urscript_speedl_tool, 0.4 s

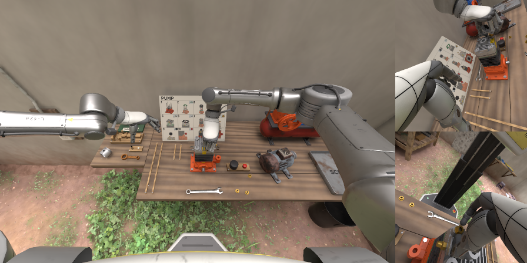R 67 562 395, -1 100 1, -19 0 -98, 10, tips 17 32 122, 18 70 123, 7 47 80, -11 44 71. L -233 501 413, 0 100 0, -79 0 -62, 104, tips 9 10 133, 25 -111 135, 7 -113 136, -11 -113 132. Base. Head 0 49. Camera 781, 0 75 66, 100 0 0

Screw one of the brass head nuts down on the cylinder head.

speedl(in_tool([0.002, 0.001, 0.001, 0.01, 0.01, -0.28]), a=5) # right
rq_move(229) # right
set_thumb([0.000, 0.000, 0.000]) # right
set_index([0.000, 0.000, 0.000]) # right
set_middle([0.000, 0.000, 0.000]) # right
set_ring([0.000, 0.000, 0.000]) # right
speedl(in_tool([0.001, 0.000, -0.001, 0.00, 0.00, 0.00]), a=5) # left
rq_move(1) # left
set_thumb([0.000, 0.000, 0.000]) # left
set_index([0.000, 0.000, 0.000]) # left
set_middle([0.000, 0.000, 0.000]) # left
set_ring([0.000, 0.000, 0.000]) # left
set_base([0.000, 0.000, 0.000])
set_head([0.00, 0.00])
